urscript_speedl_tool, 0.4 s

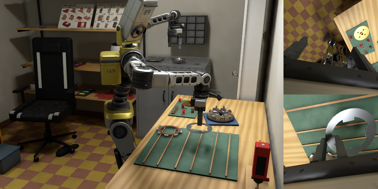R 262 529 1245, 0 100 0, -25 0 -97, 22. L 222 289 2011, 0 100 0, 46 0 -89, 110. Base. Camera 640, 0 30 95, 100 1 0

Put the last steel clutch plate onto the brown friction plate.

speedl(in_tool([0.055, -0.221, -0.007, -0.01, -0.01, -0.09]), a=5) # right
rq_move(231) # right
speedl(in_tool([0.000, 0.000, 0.000, 0.00, 0.00, 0.00]), a=5) # left
rq_move(0) # left
set_base([0.000, 0.000, 0.000])
